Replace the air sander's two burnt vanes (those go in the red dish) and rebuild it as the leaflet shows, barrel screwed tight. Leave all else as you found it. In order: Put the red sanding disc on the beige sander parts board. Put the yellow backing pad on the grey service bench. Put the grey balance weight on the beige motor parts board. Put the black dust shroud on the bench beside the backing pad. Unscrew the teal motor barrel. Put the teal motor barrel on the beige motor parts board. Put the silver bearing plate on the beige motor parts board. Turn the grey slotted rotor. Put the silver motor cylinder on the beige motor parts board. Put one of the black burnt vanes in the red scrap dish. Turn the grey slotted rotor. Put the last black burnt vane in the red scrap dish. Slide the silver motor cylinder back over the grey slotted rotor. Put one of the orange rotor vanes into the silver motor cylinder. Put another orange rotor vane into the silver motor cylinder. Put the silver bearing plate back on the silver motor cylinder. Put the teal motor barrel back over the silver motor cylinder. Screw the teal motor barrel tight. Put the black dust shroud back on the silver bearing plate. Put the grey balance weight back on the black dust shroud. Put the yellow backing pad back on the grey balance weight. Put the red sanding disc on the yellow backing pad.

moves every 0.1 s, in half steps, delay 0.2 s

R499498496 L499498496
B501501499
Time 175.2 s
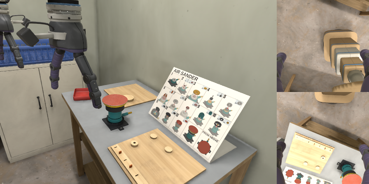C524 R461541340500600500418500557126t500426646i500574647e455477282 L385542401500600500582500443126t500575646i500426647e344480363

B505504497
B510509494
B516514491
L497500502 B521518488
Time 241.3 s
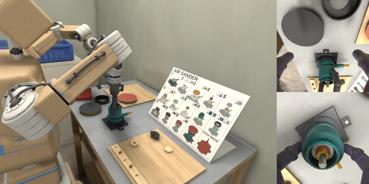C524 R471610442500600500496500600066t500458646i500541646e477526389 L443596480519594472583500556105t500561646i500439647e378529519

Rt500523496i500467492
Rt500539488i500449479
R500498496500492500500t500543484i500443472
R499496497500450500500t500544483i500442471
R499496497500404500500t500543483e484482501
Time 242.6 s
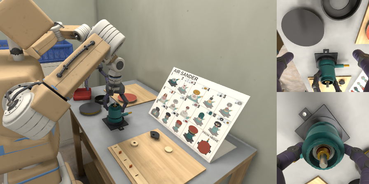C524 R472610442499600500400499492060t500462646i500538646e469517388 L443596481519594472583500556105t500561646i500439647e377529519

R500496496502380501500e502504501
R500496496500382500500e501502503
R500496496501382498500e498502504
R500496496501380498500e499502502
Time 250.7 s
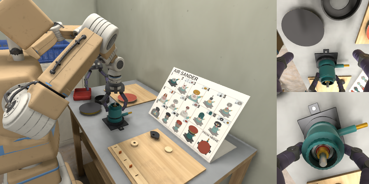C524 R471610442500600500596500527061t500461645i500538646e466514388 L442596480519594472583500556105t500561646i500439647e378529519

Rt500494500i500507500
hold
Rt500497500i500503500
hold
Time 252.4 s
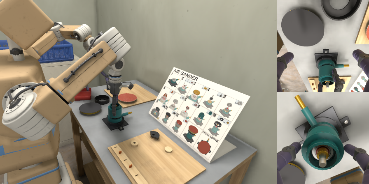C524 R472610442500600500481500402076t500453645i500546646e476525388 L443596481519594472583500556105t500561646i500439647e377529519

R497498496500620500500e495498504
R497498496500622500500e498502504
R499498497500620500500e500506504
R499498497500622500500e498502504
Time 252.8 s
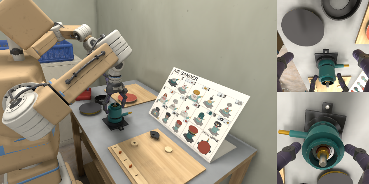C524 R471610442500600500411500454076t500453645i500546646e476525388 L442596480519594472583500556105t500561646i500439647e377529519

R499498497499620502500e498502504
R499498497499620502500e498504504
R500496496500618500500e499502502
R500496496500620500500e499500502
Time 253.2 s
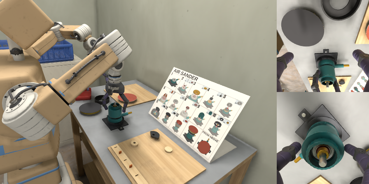C524 R471610442499600500409499541076t500453645i500546646e476525389 L443596480519594472583500556105t500561646i500439647e378529519

R499498497500620500500e501504503
R499498497500614500500t500506500i500494500e498502504
R499498497500568500500
R497498496500524500500
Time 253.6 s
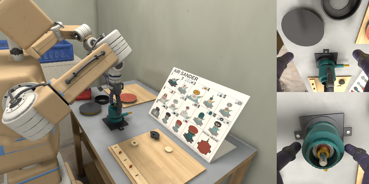C524 R471610442500600500475500597076t500453645i500546646e476525389 L443596480519594472583500556105t500561646i500439647e378529519

Rt500505500i500495500
Ri500495500
Rt500501500i500498500
Rt500516498i500476496
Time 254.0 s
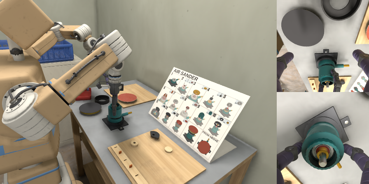C524 R471610442500600500495500600064t500459646i500540646e476525389 L443596480519594472583500556105t500561646i500439647e378529519

Rt500532492i500455485
R500498496500492500500t500542485i500442472
R500498496500450500500
R499496497502406501500t500543483i500442470
R499496497502384501500t500542484e483478498
R499496497500378500500
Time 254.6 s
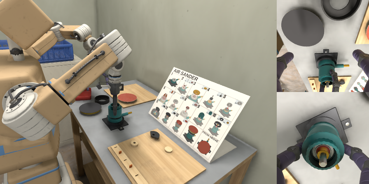C524 R471610442500600500471500596059t500462645i500538646e475524388 L442596480519594472583500556105t500561646i500439647e377529519

R499496497501380498500
R499496497502380501500
R499496497502380501500
R499496497500380500500
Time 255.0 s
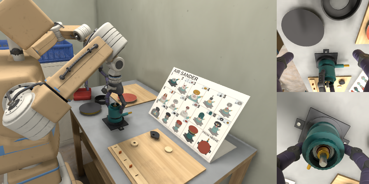C524 R471610442500600500407500536059t500462645i500538646e471519388 L442596481519594472583500556105t500561646i500439647e377529519

R499496497501380498500
R499496497502382501500e495496502
R499496497502382501500e504504502
R499496497502378501500e504504502
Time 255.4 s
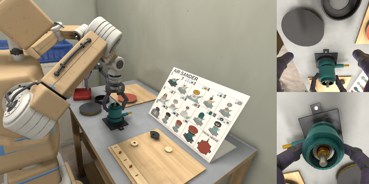C524 R471610442500600500419500441059t500462645i500538646e468516388 L442596481519594472583500556105t500561646i500439647e377529519

R499496497500380500500e501504503
R499496497501382498500e500504504
R500496496501382498500e499502502
R500496496500378500500e499502502
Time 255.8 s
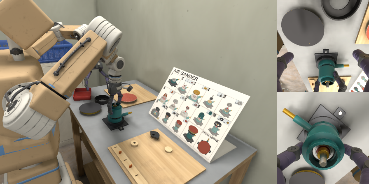C524 R471610442499600500485500401059t500462645i500538646e468516388 L443596480519594472583500556105t500561646i500439647e378529519

R500496496500378500500e499502502
R500496496500378500500e501502503
R500496496500380500500e501504503
R500496496502378501500
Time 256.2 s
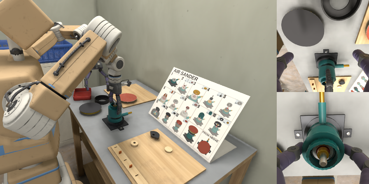C524 R471610442500600500568500426059t500462645i500538646e468516388 L442596481519594472583500556105t500561646i500439647e378529519

R500496496502376501500e499500502
R499496497500386500500
R501496498500428500500
hold
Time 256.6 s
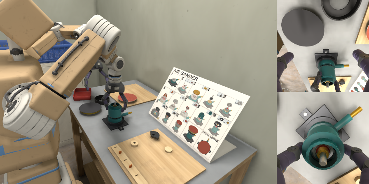C524 R471610442500600500600500507059t500462645i500538646e467515388 L443596480519594472583500556105t500561646i500439647e378529519

hold
hold
R499484497t500537488i500448478
R500466496t500531491i500455484
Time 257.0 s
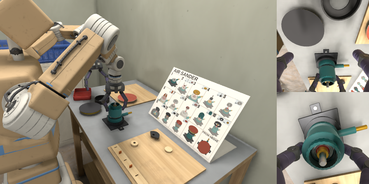C524 R471609442500600500596500528059t500462645i500538646e467515388 L443596480519594472583500556105t500561646i500439647e378529519

R499442497t500525494i500462489
R497426496t500522495i500466491
R497426496t500520496i500469492
R503440495t500518497i500471493
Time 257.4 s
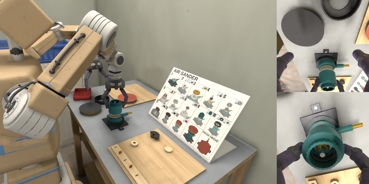C524 R471601442500600500596500527060t500462645i500539646e463510385 L443596480519594472583500556105t500561646i500439647e378529519

R516460483500506500500t500517497i500473494
R530476468500514500500i500474494
R550488447500524500500t500517497i500475495
R567492429500532500500t500516497i500476495
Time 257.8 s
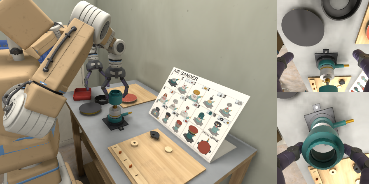C524 R474590440500600500597500524061t500461646i500539647e463506380 L442596481519594472583500556105t500561646i500439647e378529519

R575496422500536500500
R576500420500538500500
R575504422498536499500i500477495e546512452
R576506420498536499500t500515498e550520452
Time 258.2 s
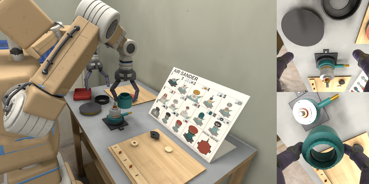C524 R488589426500600501600500501061t500461646i500539647e472504368 L443596480519594472583500556105t500561646i500439647e377529519

R575508422498536499500e551526455
R578510421498538499500e548530455
R575514422500538500500e544532460
R575518422498538499500
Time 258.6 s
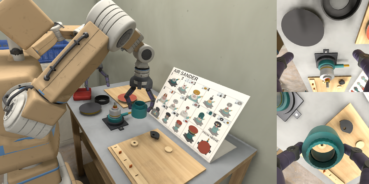C524 R507592408500600501595501470061t500461646i500538646e482509356 L443596480519594472583500556105t500561646i500439647e377529519

R573522425498536499500e534532470
R572526427498536499500e535540471
R570532426498536499500
R566540431499536497500
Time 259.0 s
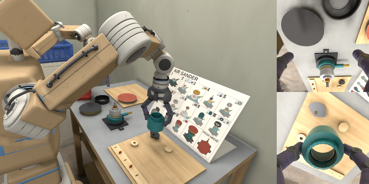C524 R522596393499600501585501448061t500461646i500538646e490516347 L443596480519594472583500556105t500561646i500439647e377529519

R563552436499536497500
R555562443499536497500
R537566460498532499500e530558491
R521566477501526498500
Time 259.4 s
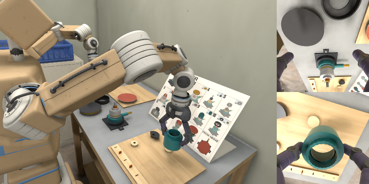C524 R537607379499600500568501427061t500461646i500538646e496525343 L443596480519594472583500556105t500561646i500439647e377529519

R507550490501516498500
R498526499
R496510503
hold
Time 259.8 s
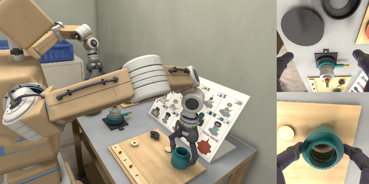C524 R541620374499600500555501417061t500461646i500538646e500533340 L443596480519594472583500556105t500561646i500439647e377529519

R497502501
hold
Rt500511498i500483497
Rt500504500i500494500
